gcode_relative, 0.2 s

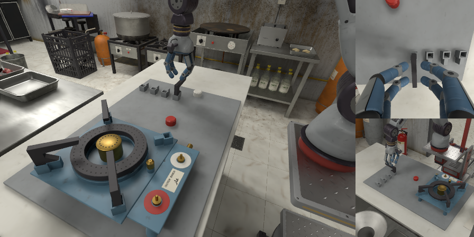R 829 -94 116, 1 1 -100, 100 -1 1, 24, tips 18 -20 146, 18 20 147, -18 20 146, -18 -20 146. Base. Camera 553 557 417, 31 -74 -59, -91 -41 4

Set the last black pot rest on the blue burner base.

G91 G1 X0.0 Y-1.0 Z-2.8 A0.0 B0.0 C0.0 S24.5
